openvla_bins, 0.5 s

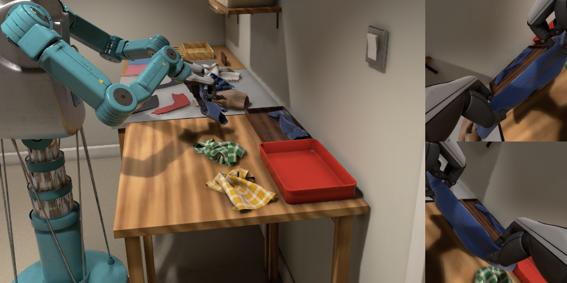R -15 -120 1601, 21 89 40, 94 -30 19, 0, tips 14 34 126, 17 52 126, 7 45 63. L -53 -184 1769, 21 90 38, -97 24 -5, 0, tips 16 -35 124, 17 -52 125, 7 -45 62. Base. Camera 603, -3 -93 -37

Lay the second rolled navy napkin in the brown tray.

128 128 128 128 128 128 0 128 128 128 128 128 128 128 128 128 128 128 128 128 128 128 1 128 128 128 128 128 128 128 128 128 202 90 129
